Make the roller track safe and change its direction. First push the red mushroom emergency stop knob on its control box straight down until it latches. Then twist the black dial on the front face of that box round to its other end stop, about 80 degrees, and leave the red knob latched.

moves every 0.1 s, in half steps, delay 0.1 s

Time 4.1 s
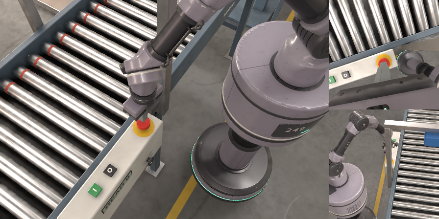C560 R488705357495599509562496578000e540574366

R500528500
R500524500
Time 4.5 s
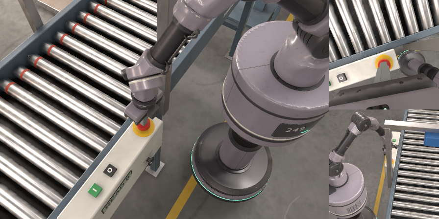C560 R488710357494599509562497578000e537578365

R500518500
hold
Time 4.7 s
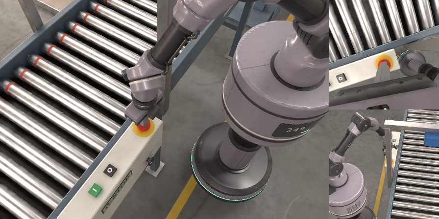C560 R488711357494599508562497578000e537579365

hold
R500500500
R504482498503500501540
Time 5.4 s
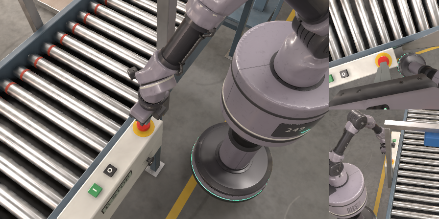C560 R491704355486598514561498579001e544572362

R529512470523494529533
R527520471523496529500
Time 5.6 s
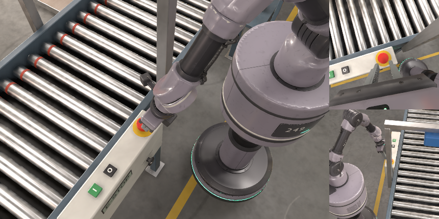C560 R494703352475594523560497580041e548571356

R523528473523496529500
R520536472522496530500
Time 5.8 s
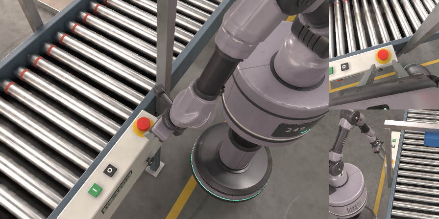C560 R497705350467590528559496581056e550573348

R517544473522494532500
R513550475522494532500
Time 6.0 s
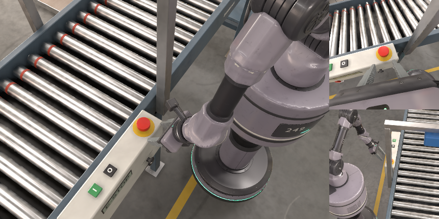C560 R500710346455581536558496581056e551579339

R510556478522496532500
R507562480522496532500
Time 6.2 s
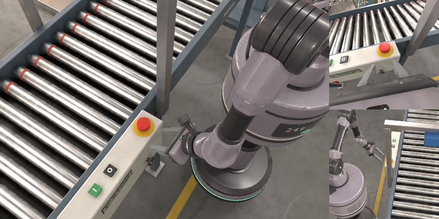C560 R501714344447574541557496582056e552588329

R503568481523494529500
R498574486523494529500
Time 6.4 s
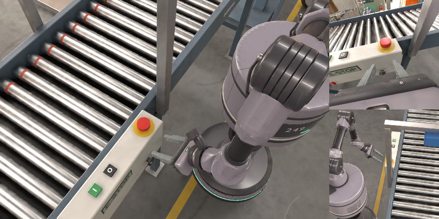C560 R502722341436561547556495583056e553601320

R489582490522496532500
R482588493522496530500
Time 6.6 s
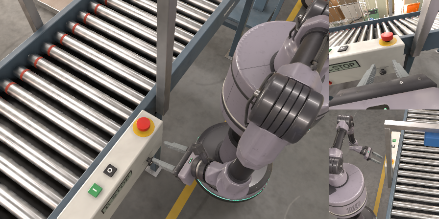C560 R502730339429550550555494583056e555617313

R477582501516496522500
R472570510510496513500
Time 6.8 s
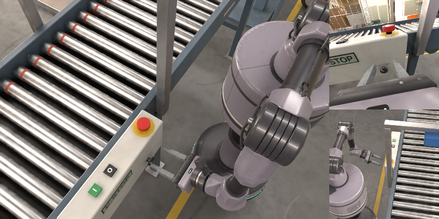C560 R499739338424537553555493583056e557635310

R473550514505496507500
R478532514501498502473
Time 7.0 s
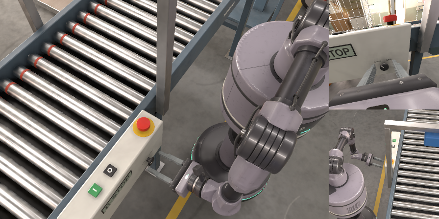C560 R496747339421530554555492583056e556648312

R487516510
R494506507
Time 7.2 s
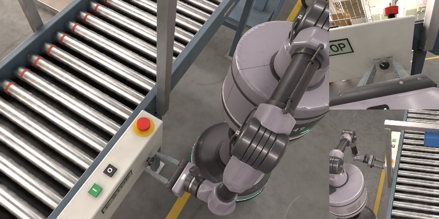C560 R494751340421529554554493584056e555652314

R497502503
hold
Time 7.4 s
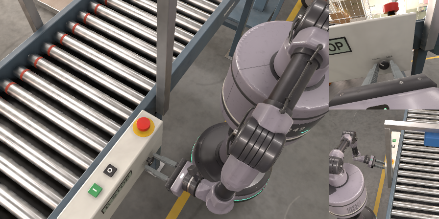C560 R493751341421529554554493584033e554653314

hold
hold
hold
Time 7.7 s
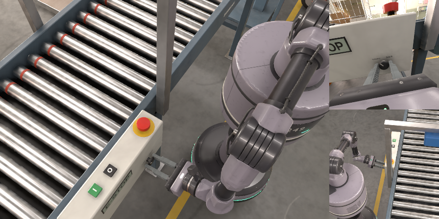C560 R493751341421529554554493584034e554653314

R498502501493500505500
R498502501484500509500
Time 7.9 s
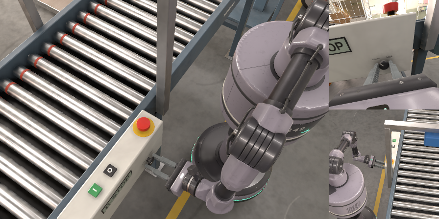C560 R493751341421529553554494584034e554653314

R497502499476500515500
R497502499469500520500
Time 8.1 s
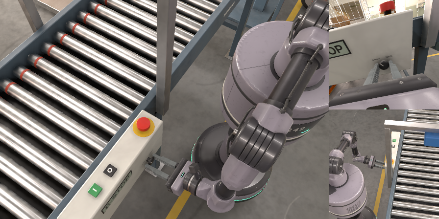C560 R493751341420529552554500584034e554653314

R497502499467498521500
R497502499467498519500
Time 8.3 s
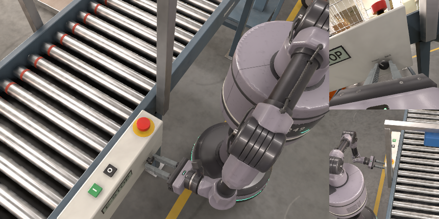C560 R493751340417528548554517583034e554653314

R497500499467500519500
R497500499467500521500
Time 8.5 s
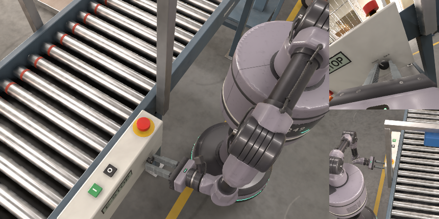C560 R493751340415528544551532580034e554653314

R497500499467500521500
R497500499467500521500
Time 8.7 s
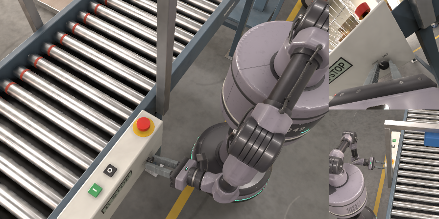C560 R493751340413527541549542576034e554653315

R497500499467500521500
R497500499468500522500
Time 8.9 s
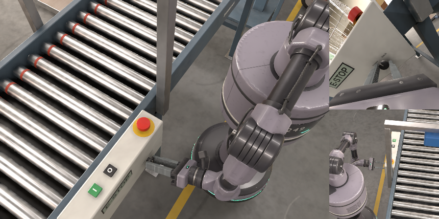C560 R493751340411524537544558568034e554655315

R497500499468500522500
R497500497469500520500
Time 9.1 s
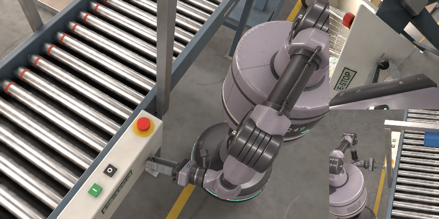C560 R493751340409521535539570560034e554657315

R497500497469498520500
R497498499467498521500
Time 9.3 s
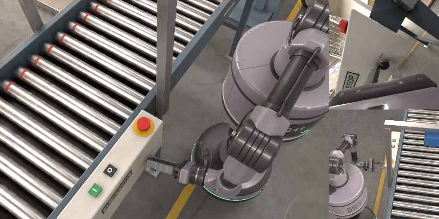C560 R493751340407518533533579551034e555659316

R497498499467500521500
R497498499468500522500
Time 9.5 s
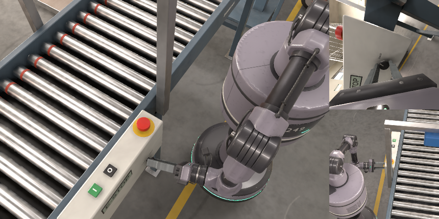C560 R493751340406515530527587541034e555661317

R497498499468500522500
R497498499471500519500
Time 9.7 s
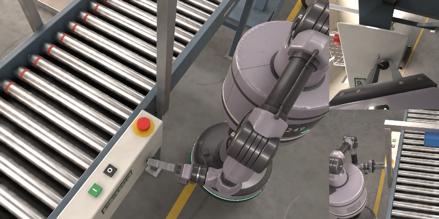C560 R493751340405510529519594529034e556663317

R497498499478500514500
R497498499485500511500
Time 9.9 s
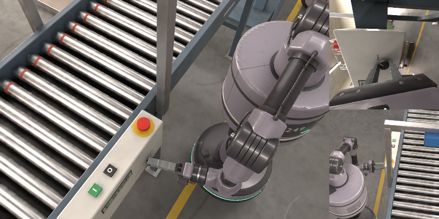C560 R493751340404507528513597519034e556666318

hold
hold
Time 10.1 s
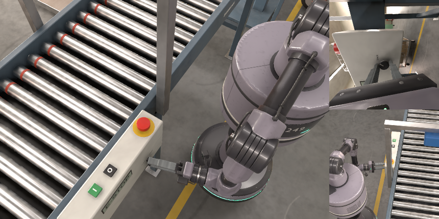C560 R493751340404506528510598515034e556667319

R500500500500500500500
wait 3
R500500500500500500526
hold
hold
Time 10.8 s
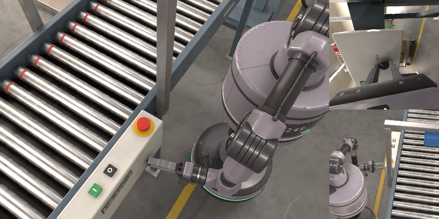C560 R493751340404506528510598515034e556667319

hold
hold
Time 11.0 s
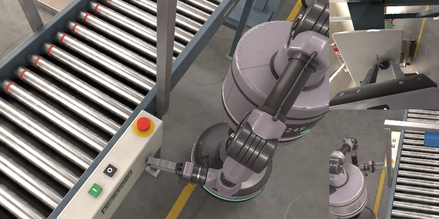C560 R493751340404506528510598515055e556667319

hold
hold
R510498498498500501500
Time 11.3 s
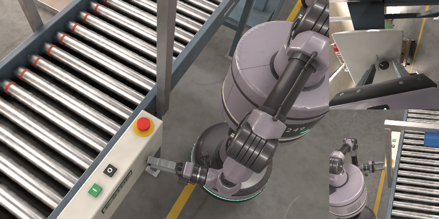C560 R493751340404506528510598515060e556667319

R525498492
R548496484
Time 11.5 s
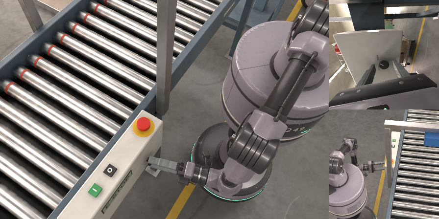C560 R494750339404506527510599514060e557667318

R574496479
R586496476
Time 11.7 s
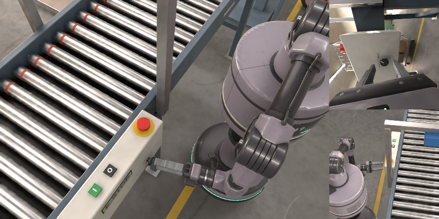C560 R498750338404506527510599514060e562667315

R586496476
R566496481
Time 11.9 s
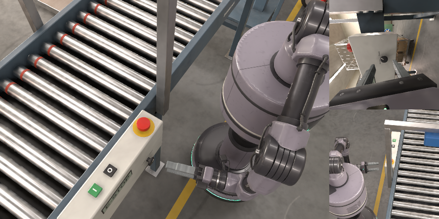C560 R510750335404505527509599514060e571667310

R543498488
R522500495
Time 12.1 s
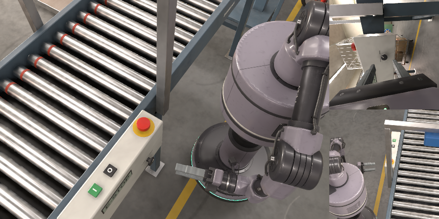C560 R517749333404505527509599514060e579666307

hold
R500500500
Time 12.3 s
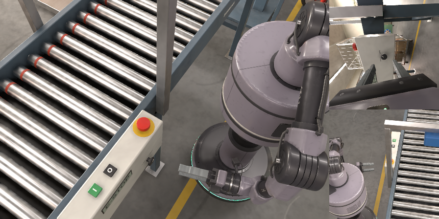C560 R519749332404505527509599514060e582666307

hold
hold
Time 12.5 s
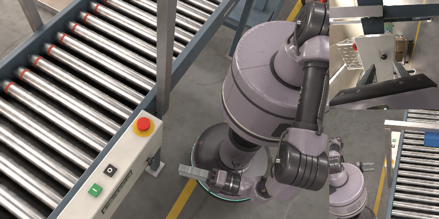C560 R519749332404505527510599514060e583666307

hold
hold
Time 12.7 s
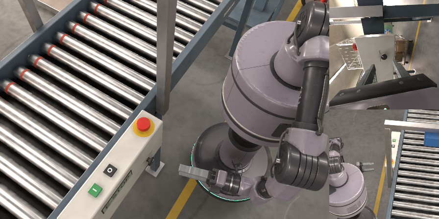C560 R519749332404505527510599514060e582666307

hold
hold
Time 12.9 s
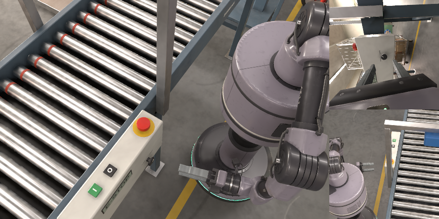C560 R519749332404505527510599514060e582666307

hold
hold
